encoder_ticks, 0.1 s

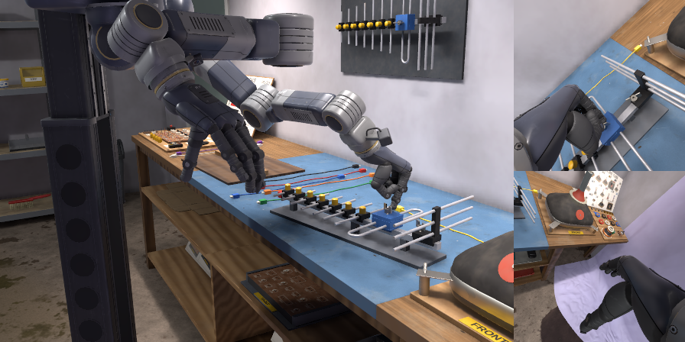R joints 5 88 86 124 -55 -105 -103, 291 -460 264, 0 0 -100, 94 -34 0, 96, tips 15 -12 123, 21 106 124, 4 106 125, -13 107 122, -28 104 102. L joints -26 58 -41 40 -3 -83 80, 598 -90 102, 0 0 -100, -89 -45 0, 0, tips 21 -44 80, 17 -47 124, 6 -44 75, -10 -40 66, -23 -39 59. Torso joints 581. Base. Camera 412 -1166 452, -9 96 -24, 100 9 -4
2103,3054,3032,3461,1424,858,874,96,15,-12,123,21,106,124,4,106,125,-13,107,122,-28,104,102,1749,2711,1583,2502,2017,1103,2956,0,21,-44,80,17,-47,124,6,-44,75,-10,-40,66,-23,-39,59,581,0,0,2048

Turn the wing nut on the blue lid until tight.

2103,3055,3032,3461,1424,858,874,96,15,-12,123,21,106,124,4,106,125,-13,107,122,-28,104,102,1742,2708,1583,2508,2015,1095,2963,0,21,-44,80,17,-48,125,6,-44,74,-10,-40,67,-23,-39,59,581,0,0,2048
